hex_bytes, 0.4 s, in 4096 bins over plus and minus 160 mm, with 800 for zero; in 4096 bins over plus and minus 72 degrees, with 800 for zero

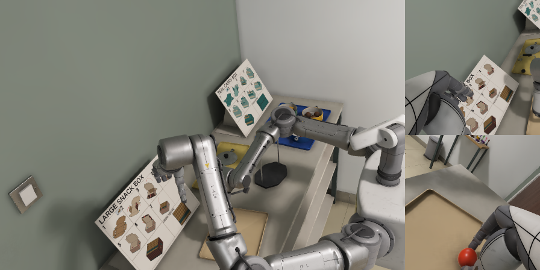R -89 1162 985, 0 100 0, -41 0 -91, 15, tips 15 28 134, 16 71 136, 7 47 74, -11 44 66. L -196 745 829, 0 100 1, 53 0 -85, 104, tips 9 10 133, 25 -112 135, 6 -113 135, -11 -113 131. Base. Camera 1995, -9 56 82, 99 15 0

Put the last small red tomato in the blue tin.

85162A4A48028007F3FF0800800800800800800800800800800800800800800800800800800000800800800800800800800800800800800800800800800
